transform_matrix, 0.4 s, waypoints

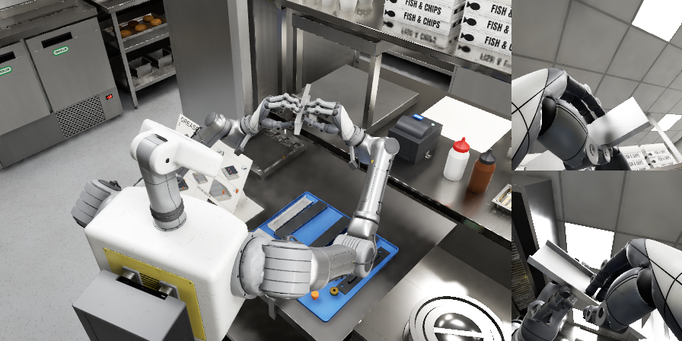R 645 -80 1349, -15 99 3, -3 -4 100, 14, tips 16 36 134, 25 65 135, 7 66 135, -11 44 71. L 602 -65 1371, 18 -98 0, 0 0 -100, 36, tips 14 -24 134, 26 -77 135, 7 -77 135, -11 -47 60. Base. Camera -440 -459 2113, 68 35 -65, 42 -91 -5
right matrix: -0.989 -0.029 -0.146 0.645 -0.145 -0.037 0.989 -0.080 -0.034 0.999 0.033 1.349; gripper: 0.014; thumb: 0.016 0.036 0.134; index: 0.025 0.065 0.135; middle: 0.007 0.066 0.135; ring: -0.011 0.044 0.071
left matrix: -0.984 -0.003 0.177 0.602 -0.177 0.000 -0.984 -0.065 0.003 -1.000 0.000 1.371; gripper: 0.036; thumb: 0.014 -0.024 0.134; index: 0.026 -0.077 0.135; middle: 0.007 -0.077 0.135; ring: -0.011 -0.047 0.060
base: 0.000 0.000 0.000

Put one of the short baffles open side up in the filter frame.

right matrix: -0.989 -0.028 -0.146 0.646 -0.144 -0.037 0.989 -0.081 -0.034 0.999 0.033 1.349; gripper: 0.010; thumb: 0.017 0.039 0.134; index: 0.025 0.061 0.135; middle: 0.007 0.063 0.135; ring: -0.011 0.044 0.072
left matrix: -0.985 -0.004 0.170 0.602 -0.170 0.006 -0.985 -0.066 0.003 -1.000 -0.007 1.371; gripper: 0.021; thumb: 0.016 -0.049 0.127; index: 0.024 -0.064 0.132; middle: 0.006 -0.065 0.131
